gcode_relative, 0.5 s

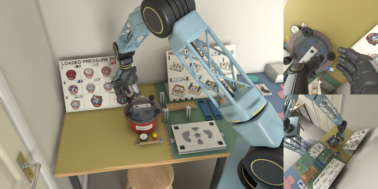R 745 -236 164, 0 0 -100, 98 -18 0, 41, tips 0 -33 176, 30 30 178, 0 31 178, -30 30 178. Camera 137 536 974, 43 -64 -64, -85 -53 -4

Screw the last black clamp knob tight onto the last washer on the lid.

G91 G1 X0.4 Y-2.7 Z-11.4 A0.3 B-0.1 C52.0 S40.6
